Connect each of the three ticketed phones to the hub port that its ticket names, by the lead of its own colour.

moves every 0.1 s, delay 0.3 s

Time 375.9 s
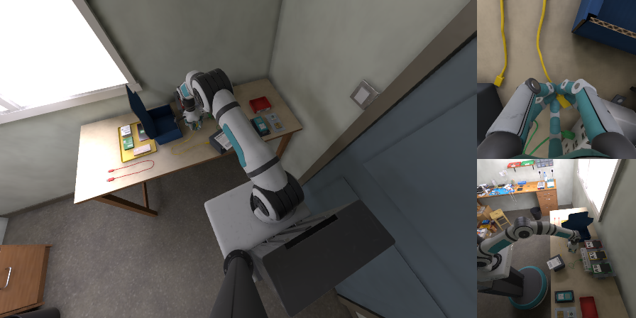C562 R433700414499600493513508599019t500488645i510497644m515515645r485514645l491498644e481580350

R505500510501480500500
R504501510501481500500
R502501511501485501500
R501502509501489500500
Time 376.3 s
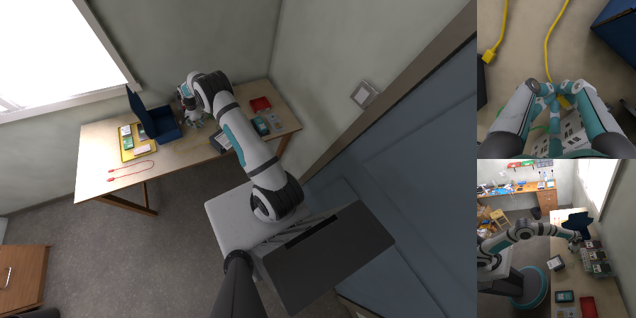C562 R434701418501600494482506598019t500488645i510497644m515515645r485514645l491498644e482582351

R501501505500494500500
hold
R501498500
hold
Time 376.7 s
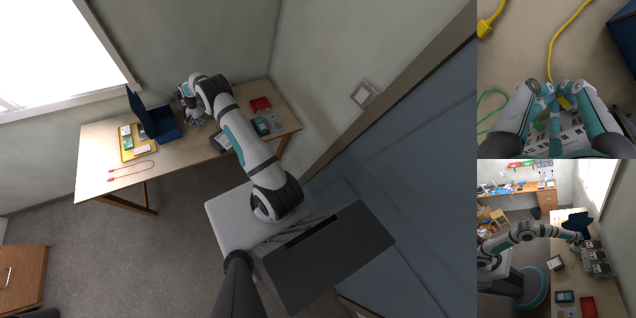C562 R434702422502600495465506594019t500488645i510497644m515515645r485514645l491498644e482586352

hold
hold
hold
hold
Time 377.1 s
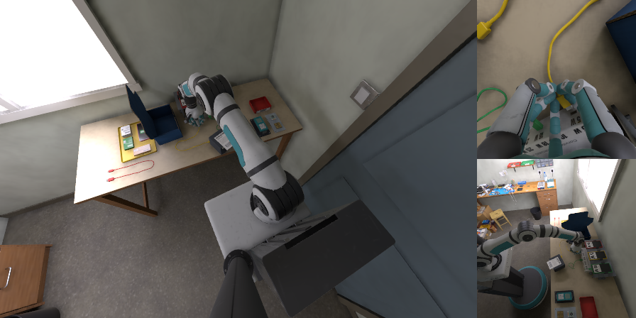C562 R434702422502600495465506594019t500488645i510497644m515515645r485514645l491498644e482586352

hold
hold
hold
hold
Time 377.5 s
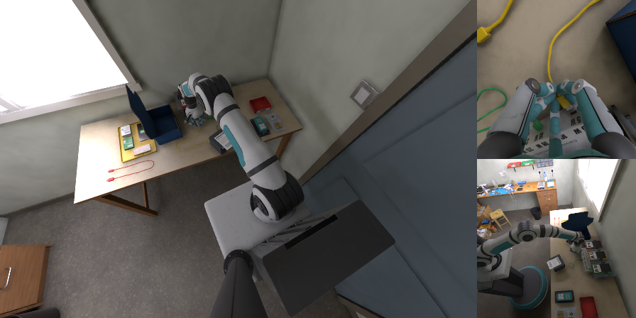C562 R434702422502600495465506594019t500488645i510497644m515515645r485514645l491498644e482586352

hold
R501500502
R500500504501499500500
R500500505
R499498504
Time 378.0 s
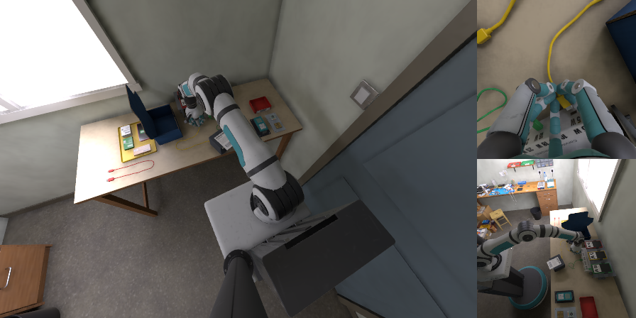C562 R434702422502600495465506594019t500488645i510497644m515515645r485514645l491498644e482587353

R500498503
R500498502
hold
hold
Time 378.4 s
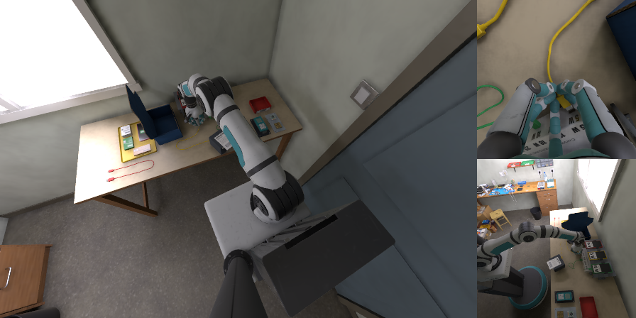C562 R434702424502600496464505593019t500488645i510497644m515515645r485514645l491498644e481588353

hold
hold
hold
hold
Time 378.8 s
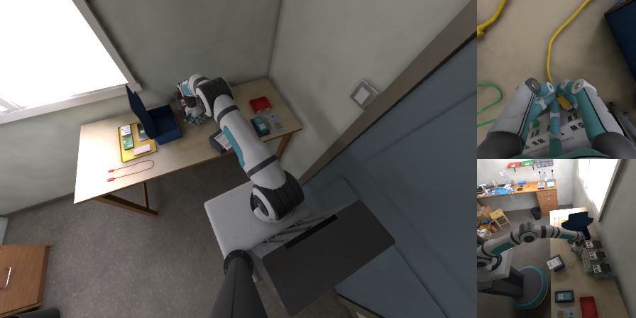C562 R433702425502600496464505593019t500488645i510497644m515515645r485514645l491498644e481589353

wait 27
R501499501499500500500
R501499501499501500500
R500500502500501501500
R500499502501500501500
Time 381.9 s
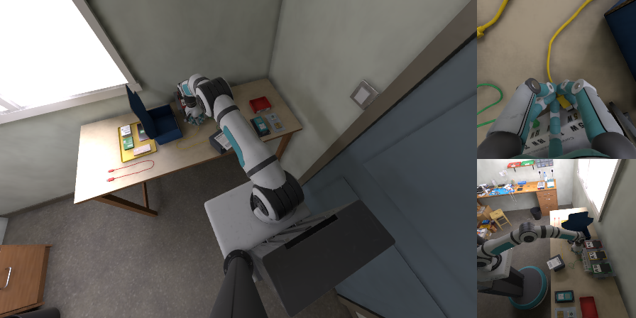C562 R433702425502600495464505593019t500488645i510497644m515515645r485514645l491498644e481589353

R500499502
R500499503502500501500m495500499r505500499
hold
Rl503500499
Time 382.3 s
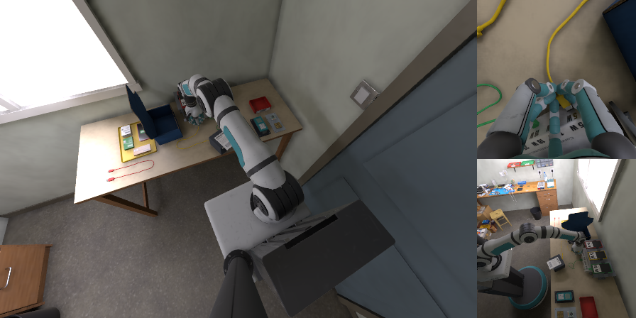C562 R433702425501600495465505594018t500488645i510497644m515513645r485513645l491498644e481590354

Ri498500499
hold
Rt500502499
hold
hold
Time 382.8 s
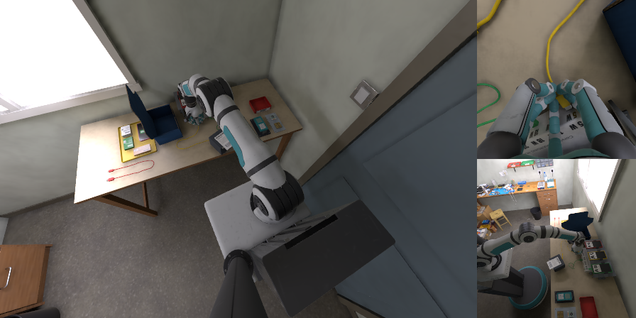C562 R433703426501600497465503594017t500488645i510497644m515512644r485512644l491498644e481589354

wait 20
R501501502504500502500
R500503502508500504500
R500504502508500504500m494501499
R501503501507500503500
R501502501506500502500
R501501502504500502500i498500500
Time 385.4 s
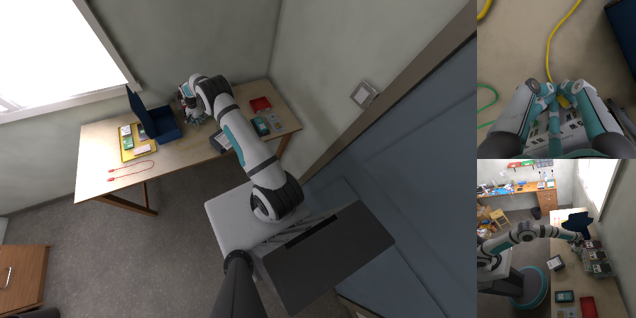C562 R433703426498600503465496594017t500488645i510497644m515512644r486511644l491498644e482585353

R500499502
R500499502501500501500
Ri498500499
R500498502501500500500
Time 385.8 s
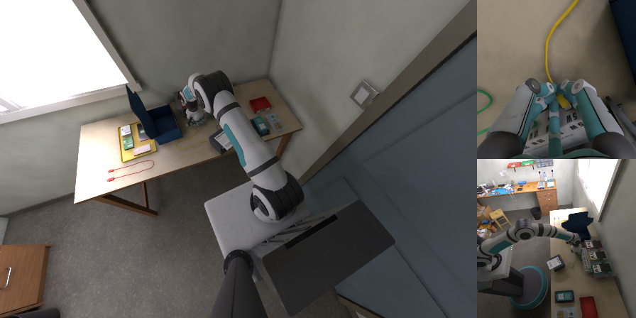C562 R433705427495599512465487593017t500488645i510497644m515512644r485512644l491498644e482582351

Ri498500499
hold
R501498502i498500499r506501499
hold
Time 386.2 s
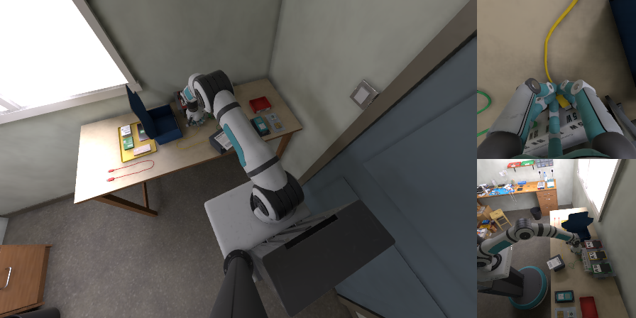C562 R432705427495599513466486593017t500488645i510497644m514511644r485511644l491498644e482581351

hold
R501498501
R501498500
R502498499
R502499498
R502499498
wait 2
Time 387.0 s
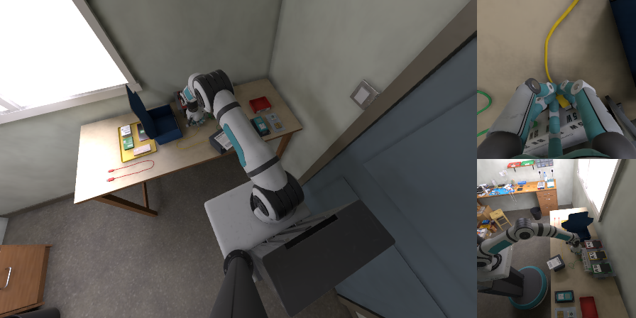C562 R433705426494599513466485593017t500488645i510498644m515512645r486512645l491498644e482581350

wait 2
R501498500
R501497500501500500500t500500501i500499500m496501500r504502500l500499500
R501496500502499500500t500500501
R500496500t500502499i498500499m494499499r506500499l503500499
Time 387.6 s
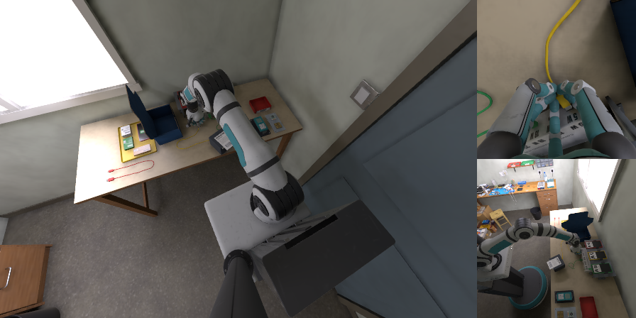C562 R433705426495599513465485593018t500488645i510498644m515513645r486513645l491498644e482580350

R500496501501500501500i496500499m494499498r506499498
Rt500503499
R501497501501500501500t500503499i497500499m494499498
hold
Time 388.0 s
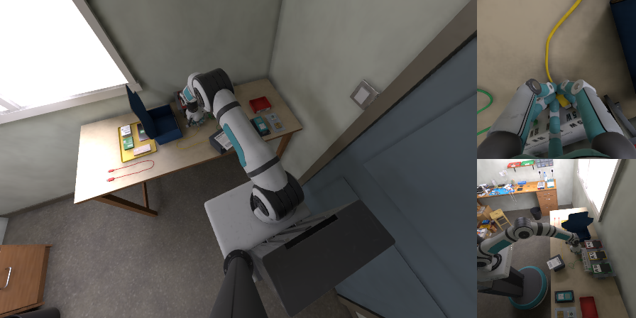C562 R433704426495599515465484592018t500488645i510498644m515513646r485513645l491498644e482580350

Rr506499498l504500498
hold
hold
R501498500
R501498499500500500500i497500499l503500499
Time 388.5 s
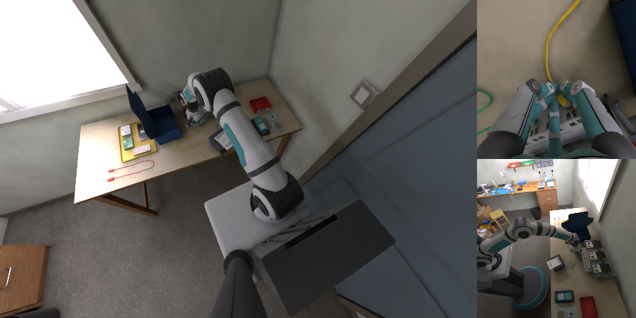C562 R433704426494599516465483592018t500488646i509498644m515513645r486512645l492498644e482579350

R501498498499500499500
R501497498497500499500
R501496499496500499500t500503498
R502496500495500498500
R501497501
R500498501
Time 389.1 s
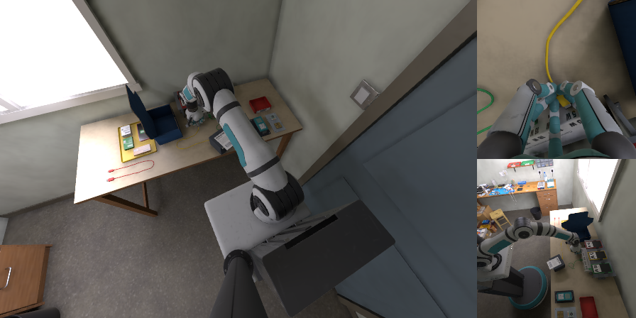C562 R433703425495599513465487593018t500488646i509498645m514513646r485513645l492499645e482580350

R500498502501500501500
R500498502502500501500
R501498502
Rl503500498
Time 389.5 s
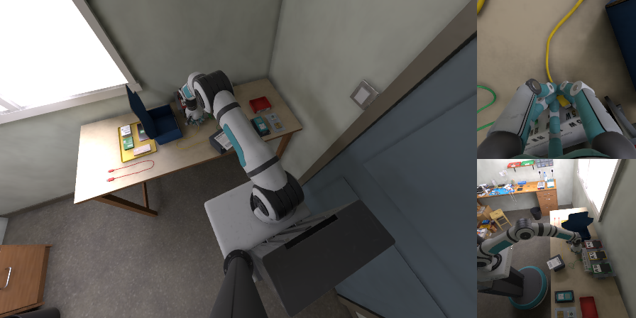C562 R433703426497600509464491593018t500488645i509498645m514513646r485513645l492499645e482582351

hold
Rm494498498
hold
hold
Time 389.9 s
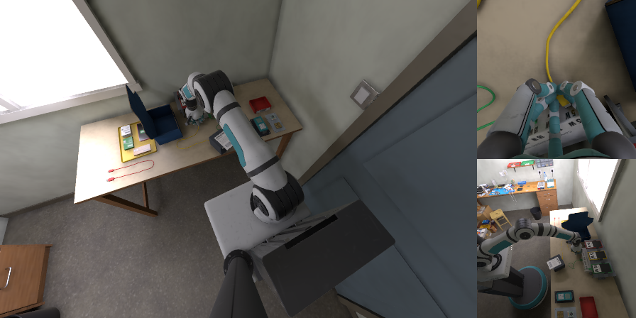C562 R433703426496599510465489593018t500488646i509498645m514513645r485512645l492499644e482582351

hold
R501497501504500502500t500505498i496501498m493497497r508497498l505500498
R501497501506500503500t500506497i494501496m492496496r509496496l507501496
R500496501507500503500t500507497m491496496
R500496502507500503500r509496496
R501497502507500502500i495501497
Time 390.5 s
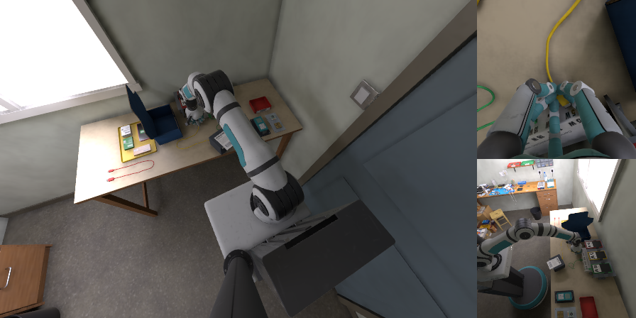C562 R433703426495599513465486593017t500488646i508498644m514512645r486512645l492498644e482579350

R500497503507500502500t500497501i506497503m495499501r505499501l494497503
R499496504506500503500r506499502
R499496505505500503500m494500502r506500502l494499502
R500498504504500502500m493500501
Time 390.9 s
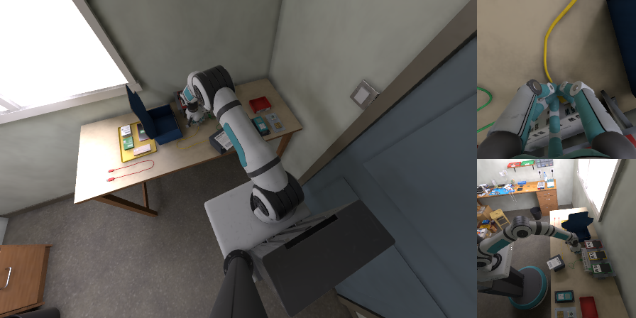C562 R433702427492597522465477591014t500488646i508498644m513510645r487510645l493498644e482576348

R500498503503500501500r507501500
R500498502m492501499r508501499
Rm491501498
Rr509502497
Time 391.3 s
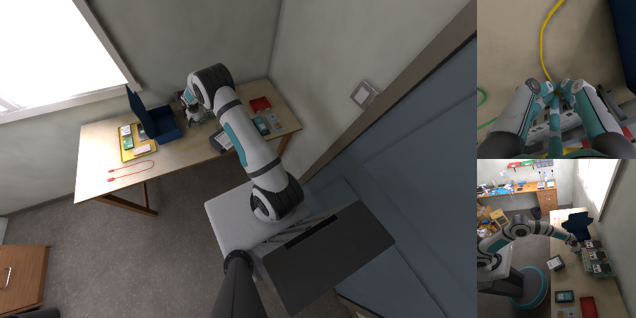C562 R432701429489596528466470589015t500486647i513495646m513510648r488510648l488495646e483575348

Rm490502497r510502497
hold
Rm489502496r511502496
Rm488502496r512502496
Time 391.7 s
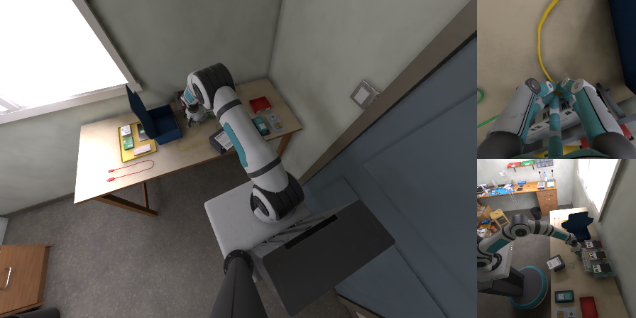C562 R432701429489595529466469589015t500486647i513495646m512510648r488510648l487495646e483575348

Rm487502496r513502496
Rm486501496r514502496
Rt500499499i502500500m486503495r514503495l498499500
R501498500t500495500i505499500m488506495r512506495l495498500
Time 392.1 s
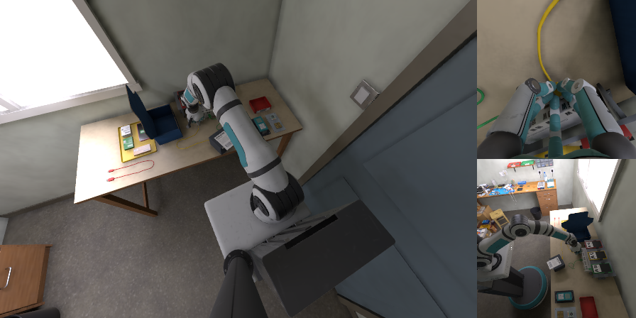C562 R432701429489595529466469589016t500486647i513495646m513511648r488511648l487496646e483575348

R501497499t500492500i508498500m490510495r510510495l492497500
R501496499499500500500t500489500i510497500m492514495r507514495l490497500
R501494499t500488500i511496500m494516495r505516496l489497500
R501493500497500499500t500492501m495516497r505516498
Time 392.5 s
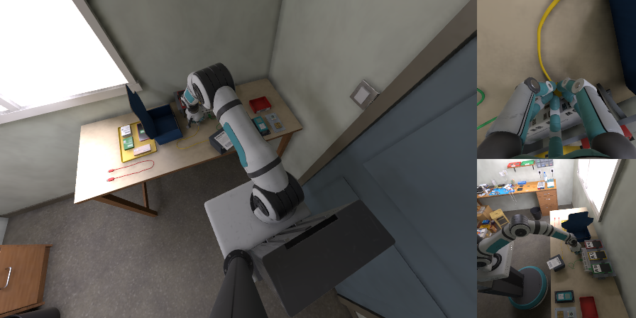C562 R432701429489595529466469589019t500483646i516495646m513513647r487513646l484495646e483574348

R501492500494500498500t500496501m495515499r505515500
R502493498491500497500t500499500m495511500r505511500
R502492497490500496500m495509501r504509501
R503491495489500496500m498506502r502507502
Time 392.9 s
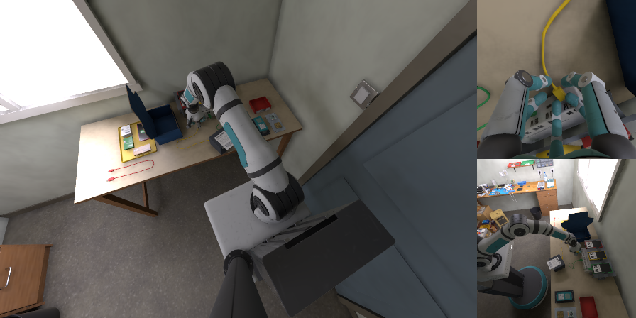C562 R432699428490596526466473590040t500471647i527491646m514524643r486524643l473492646e483574348

R504491493488500496500m500503503r500504503
R504492493489500496500m504496503r494495503
R504493494491500496500m506492502r492490502
R503495496494500498500m505492501r495491501
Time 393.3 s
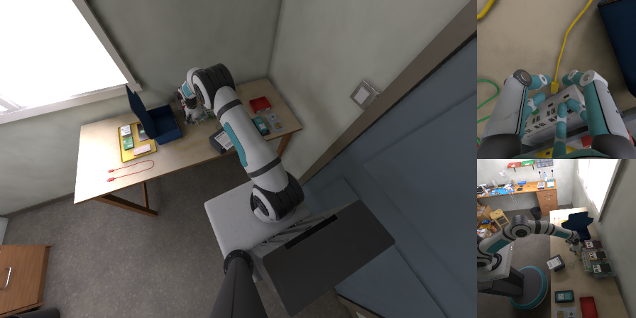C562 R433696425496599511465488593050t500471646i528491646m508534644r491534644l472491646e483576349

Rm505493500r497494500
Rm503496500
hold
hold
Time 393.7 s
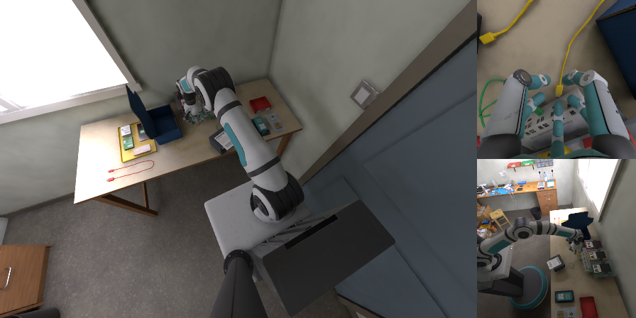C562 R434694423500600500465500594044t500471646i528491646m514527646r484526647l472491646e483579350

R507505501503500501500
R513511503506500502500
R515514504506500502500
R513514504506500502500
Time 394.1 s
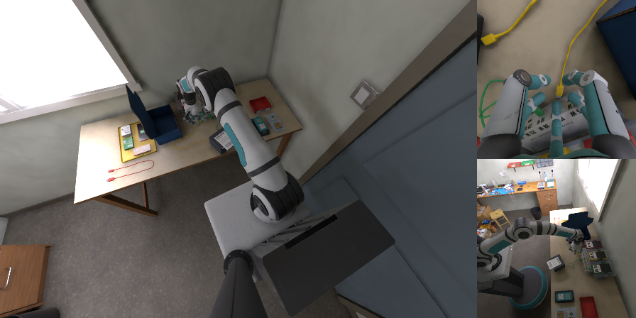C562 R434695423500600500465500594042t500471646i528491646m517524646r483524647l472491646e483578350

R509512502
R505509501502500501500
R502508501
R501508501
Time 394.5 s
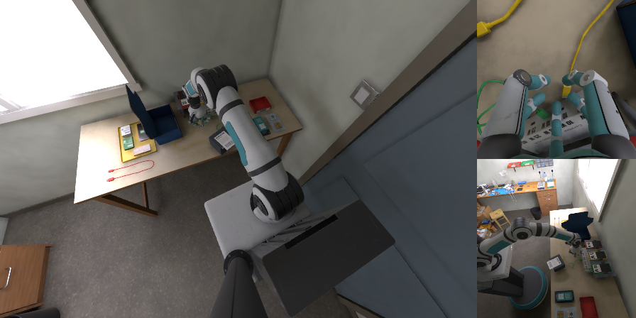C562 R439701425497600509465491593042t500471646i528491646m517524646r483524647l472491646e485577351

hold
R501501498m500500501
R501501491
R500501484
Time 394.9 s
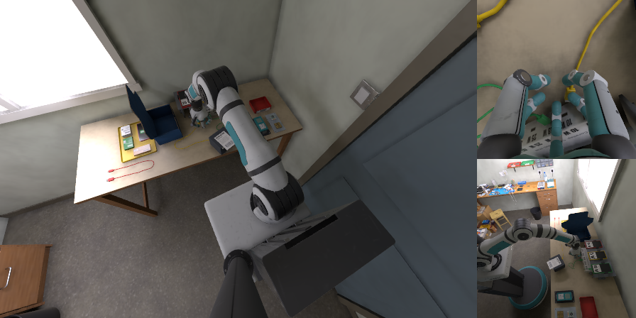C562 R440705426496599510465489593042t500471646i528491646m517523645r483524647l472491646e485579351

R500501479m502500501
R500501478
R500500479
R500498480
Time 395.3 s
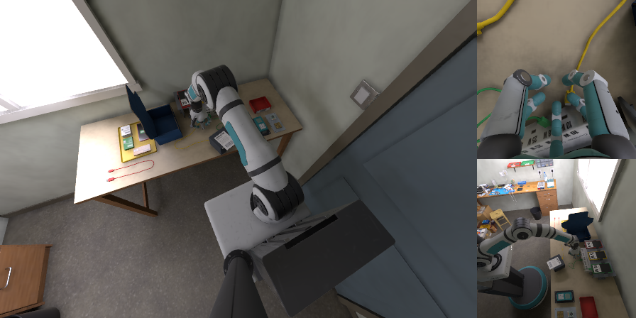C562 R439705422496599510465489593042t500471646i528491646m516524646r483524647l472491646e484576349

R500498481
R499499482
R500499488
R501498495
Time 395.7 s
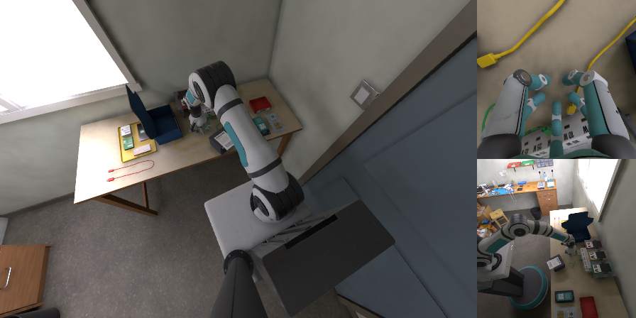C562 R439705414496599510465489593042t500471646i528491646m517523647r483524647l472491646e484572347

R501492500500501500500
R500487500499503500500
R496486500497509499500
R492490500495515499500
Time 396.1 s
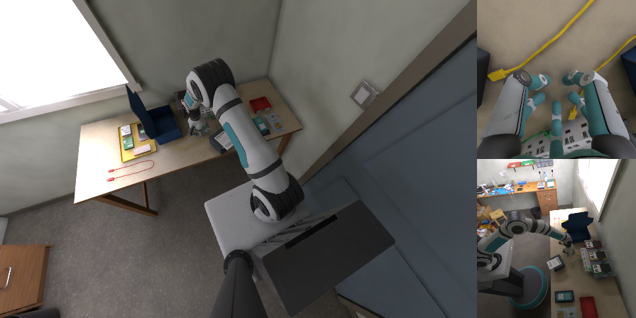C562 R438705409497599510465490593042t500471646i528491646m517523647r483524647l472491646e483569344

R489494501493519499500
R488496501492521499500
R488496501492523500500
R489496501493523500500
